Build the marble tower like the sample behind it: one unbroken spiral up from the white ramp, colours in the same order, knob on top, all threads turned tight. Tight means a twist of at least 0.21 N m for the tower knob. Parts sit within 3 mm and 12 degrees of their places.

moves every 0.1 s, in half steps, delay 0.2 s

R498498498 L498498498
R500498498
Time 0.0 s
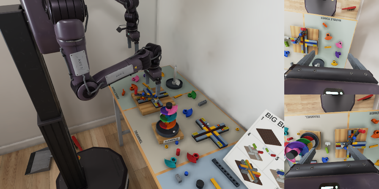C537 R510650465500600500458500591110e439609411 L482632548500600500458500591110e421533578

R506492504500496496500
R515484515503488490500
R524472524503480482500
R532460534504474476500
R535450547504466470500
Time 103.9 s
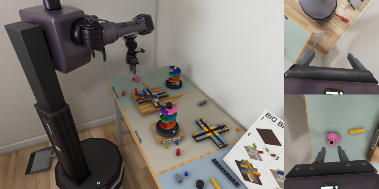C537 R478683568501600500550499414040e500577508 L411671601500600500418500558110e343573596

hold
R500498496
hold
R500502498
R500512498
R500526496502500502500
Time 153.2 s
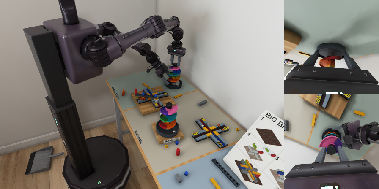C537 R554660550500600500408500540039e514574488 L547694553561576477535500594085e438607580

R498500498500388500500e496498504
R498500498500386500500e498506504
R500500498500388500500e498506506
R500498500500388500500e498506506
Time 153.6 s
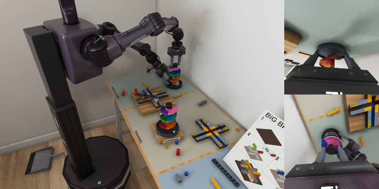C537 R554660550500600499410499456039e513572489 L547694553561576477535500594085e438607581

R498500498500388500500e498506506
R498500498500388500500e498506506
R498500498500386500500e497506508
R500498500500386502500e495506508
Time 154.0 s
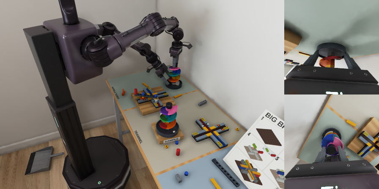C537 R554660550500600499474499403039e513572488 L547694553561576477535500594085e438607581

R498500500500388502500e495506508
R498500498500388500500e498506506
R498500498500386500500e498506506
R500500498500386500500e498506506
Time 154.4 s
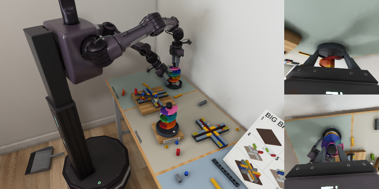C537 R554660550500600499557500418039e513572489 L547694553561576477535500594085e438607581

R500500498500388500500e498504506
R498500498500388502500e498506504
R498498500500388502500e495506508
R498498500500390500482e498508506
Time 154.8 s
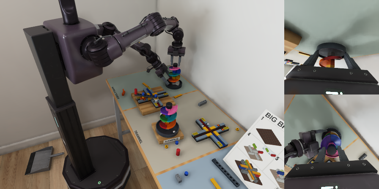C537 R554660550500600499599500490039e513571488 L547694553561576477535500594085e438607581

R498500498500404500500
R498502498500424502500
R500498498500456500500
R498500498
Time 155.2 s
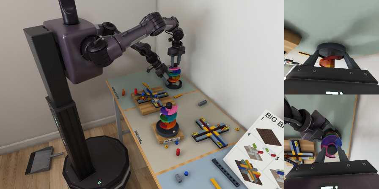C537 R554660550500600500581500558039e512570489 L547694553561576477535500594085e438607581

hold
hold
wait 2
R498500498500530500500
R498500498500562500500
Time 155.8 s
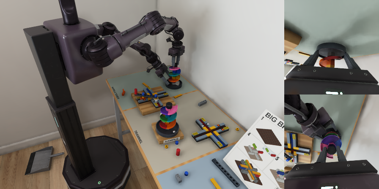C537 R554660550500600499577500563031e512570489 L547694553561576477535500594085e438607581

R498500498500586500500
R498500498500600500500
R498500498500606500500
R498500498500608500500
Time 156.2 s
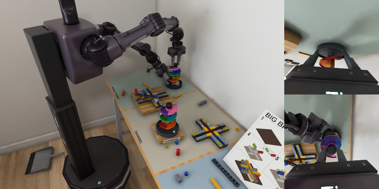C537 R554660550500600499598500518031e513574489 L547694553561576477535500594085e438607581

R498500498500608500500e500516506
R498500498500606498500e498506506
R496500498500606498500e498504506
R496500498500608500500e495504510
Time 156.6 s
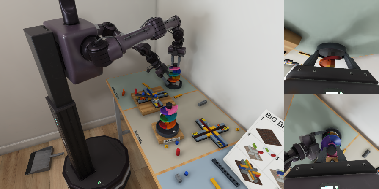C537 R554660550500600500580500440031e514576488 L547694553561576477535500594085e438607581

R496500498500608500500e495504510
R496500498500608500500e495504510
R496500498500608500500
R496500498500608500500e495506512
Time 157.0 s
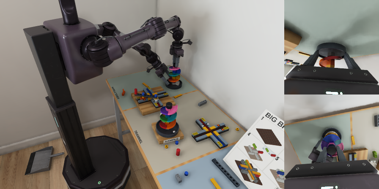C537 R554660550500600500511500401031e514576488 L547694553561576477535500594085e438607581

R496500498500608500500e493500512
R496500500500608500500e493502512
R496500500500608500500e493504514
R496500500500604500500e495506510
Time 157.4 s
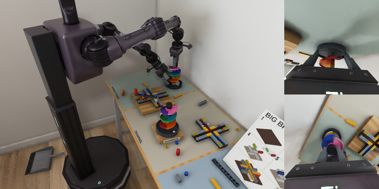C537 R554660550500600500434500425031e514576488 L547694553561576477535500594085e438607581

R496500500500592500500e495506510
R498500500500576500500
R498500500500564500500e495508510
R498500500500556500500e493500510
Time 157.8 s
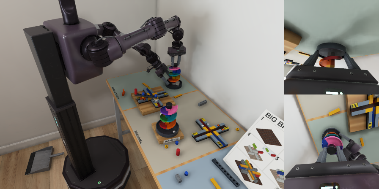C537 R554660550500600500401500489031e514577488 L547694553561576477535500594085e438607581

R498500500500552500500
R498500500500552500500e495506510
R498500500500552500500
R498500500500552500500e495504508
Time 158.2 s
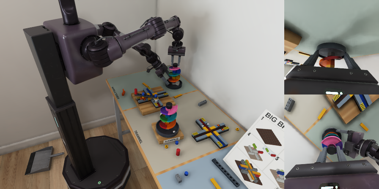C537 R554660550500600500405500531031e514576489 L547694553561576477535500594085e438607581

R498500500500554500500
R498500500500554500500e498506504
R498500498500554500500
R496500498500550500500e496498506
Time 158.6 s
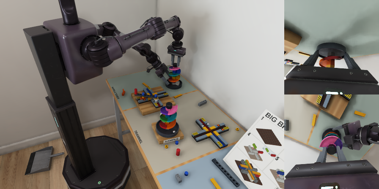C537 R554660550500600500425500566032e514577489 L547694553561576477535500594085e438607581

R494500498500538500500
R496500498500526500500
R498500500500496500500
hold
